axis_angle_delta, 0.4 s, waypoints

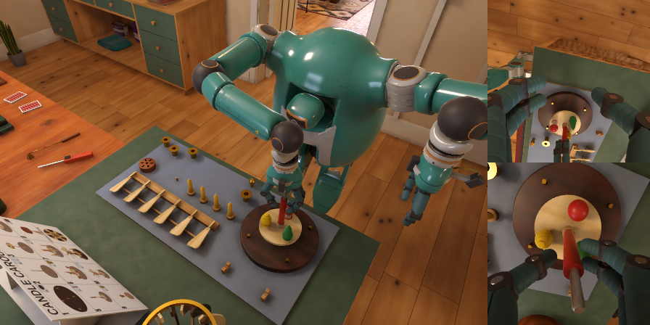R 440 92 165, -2 4 -100, -35 94 4, 26, tips 0 -22 145, 12 21 146, -12 21 147. L 392 365 306, 0 0 -100, 99 17 0, 50, tips 0 34 145, 12 -33 147, -12 -33 147. Base. Camera 946 321 850, -59 -41 -69, -58 81 0

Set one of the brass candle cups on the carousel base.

right position: 0.0 -0.1 6.2; rotation: 0.03 -0.95 -0.30 0.1; gripper: 2.6; thumb: 0.0 0.0 0.0; index: 0.0 0.0 0.0; middle: 0.0 0.0 0.0
left position: 0.0 0.0 0.1; gripper: 5.0; thumb: 0.0 0.0 0.0; index: 0.0 -0.1 0.0; middle: 0.0 -0.1 0.0
base: 0.0 0.0 0.0
